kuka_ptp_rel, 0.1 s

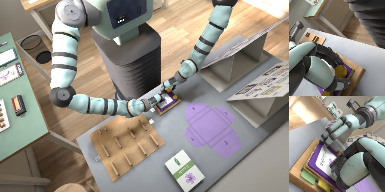R joints 54 50 -88 94 -24 21 64, 386 -54 32, 4 42 -91, 8 90 42, 0, tips 18 37 68, 14 42 105, 5 37 63. L joints 95 29 -129 96 -6 17 65, 356 26 38, 0 0 -100, 34 94 0, 32, tips 12 -16 104, 20 -61 105, 5 -61 105. Torso joints 287. Base. Camera 714 -304 819, -45 22 -86, 57 82 -9

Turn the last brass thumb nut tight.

L: PTP_REL {A1 -2.11, A2 2.00, A3 2.23, A4 4.14, A5 6.66, A6 -12.22, A7 6.21}
L: GRIP(34.5)
